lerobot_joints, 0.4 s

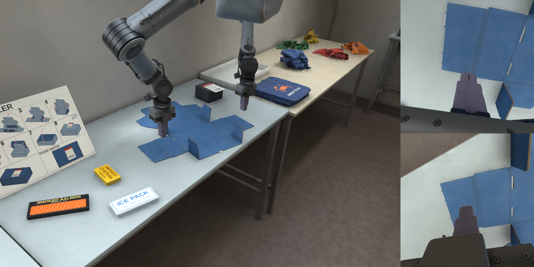R joints 27 45 -122 118 -8 -67 -33, 22 -173 106, 0 0 -100, 48 88 0, 0. L joints 47 49 -108 108 -45 -40 -72, 237 232 106, 0 0 -100, -48 -88 0, 0. Torso joints 698. Base. Camera -369 1272 818, 34 -79 -51, -91 -42 5
{"right_j1.pos": 27.2, "right_j2.pos": 45.3, "right_j3.pos": -122.1, "right_j4.pos": 118.3, "right_j5.pos": -7.6, "right_j6.pos": -67.2, "right_j7.pos": -32.6, "right_grip.pos": 0, "left_j1.pos": 47.5, "left_j2.pos": 49.2, "left_j3.pos": -108.3, "left_j4.pos": 108.0, "left_j5.pos": -44.7, "left_j6.pos": -39.9, "left_j7.pos": -72.1, "left_grip.pos": 0, "t1.pos": 698.3, "forward.pos": 0.0, "left.pos": 0.0, "turn_left.pos": 0.0}

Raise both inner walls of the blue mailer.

{"right_j1.pos": 25.0, "right_j2.pos": 56.1, "right_j3.pos": -124.8, "right_j4.pos": 114.6, "right_j5.pos": 8.1, "right_j6.pos": -55.2, "right_j7.pos": -49.6, "right_grip.pos": 4, "left_j1.pos": 49.9, "left_j2.pos": 49.3, "left_j3.pos": -107.2, "left_j4.pos": 95.7, "left_j5.pos": -42.2, "left_j6.pos": -29.2, "left_j7.pos": -80.9, "left_grip.pos": 5, "t1.pos": 698.0, "forward.pos": -0.1, "left.pos": -0.1, "turn_left.pos": 0.0}
